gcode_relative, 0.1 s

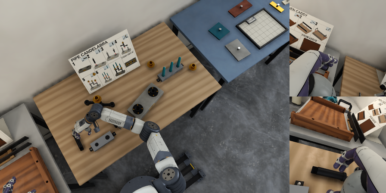R 575 24 108, -19 21 -96, 32 94 15, 46, tips 15 16 125, 23 77 125, 6 77 125, -10 40 66, -21 39 60. L 459 342 350, 39 -76 -53, -89 -45 0, 96, tips 15 12 123, 21 -106 124, 4 -106 125, -13 -107 122, -28 -104 102. Base. Camera 138 -144 1435, 30 -20 -93, -59 -81 -2

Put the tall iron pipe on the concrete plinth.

T1 G91 G1 X6.5 Y13.7 Z-7.9 A0.2 B-1.7 C3.4 S45.8
